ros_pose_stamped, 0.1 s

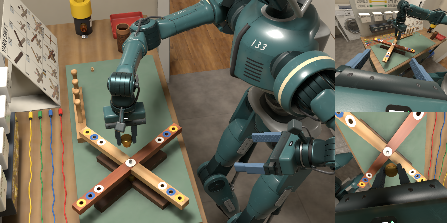R 514 45 164, 0 0 -100, 98 -18 0, 32. L 297 346 330, 64 -66 -39, -75 -66 -12, 110. Base. Camera 770 1023 1221, -27 -68 -69, -93 37 0
right_pose: {position: {x: 0.5136, y: 0.0453, z: 0.1635}, orientation: {x: 0.769, y: 0.639, z: 0.002, w: 0.001}}
right_gripper: {position: 0.0324}
left_pose: {position: {x: 0.2975, y: 0.3457, z: 0.3300}, orientation: {x: 0.746, y: -0.372, z: 0.522, w: 0.183}}
left_gripper: {position: 0.1100}
base: {forward: 0.0000, left: 0.0000, turn_left: 0.000}

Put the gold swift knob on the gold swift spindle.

right_pose: {position: {x: 0.5117, y: 0.0744, z: 0.1575}, orientation: {x: 0.769, y: 0.639, z: 0.003, w: 0.001}}
right_gripper: {position: 0.0000}
left_pose: {position: {x: 0.2973, y: 0.3457, z: 0.3301}, orientation: {x: 0.745, y: -0.372, z: 0.522, w: 0.183}}
base: {forward: -0.0002, left: 0.0000, turn_left: 0.000}
